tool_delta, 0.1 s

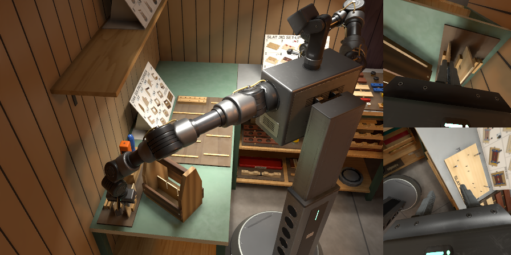R 555 1004 1625, -8 94 34, 36 -29 89, 62. L -315 1170 886, 3 96 29, -99 -1 14, 4. Base. Camera 1264, -2 65 76, 100 3 0

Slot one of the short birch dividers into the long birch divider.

R500500500 L499500496500500500497
